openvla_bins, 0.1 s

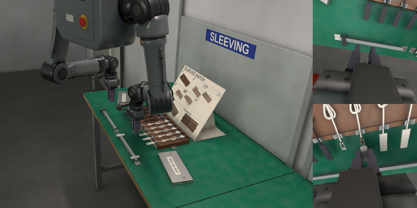R -104 130 1570, -4 91 41, 41 39 -82, 15. L -254 -32 1729, -4 91 41, 41 39 -82, 23. Base. Camera 809, 4 -91 -41

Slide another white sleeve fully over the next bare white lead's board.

129 128 128 128 128 128 1 128 128 128 128 128 128 63 128 128 128
